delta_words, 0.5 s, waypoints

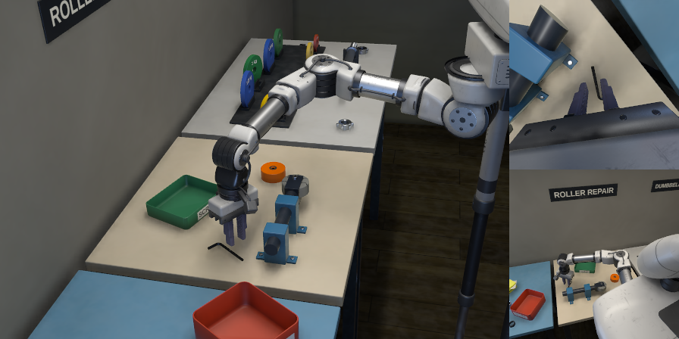R -88 925 1233, -1 100 0, -74 -1 -67, 24. Base. Camera 984, -2 52 86, 100 5 0

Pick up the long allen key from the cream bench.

R down 47 near 3 cw 2 close 1 B500500500
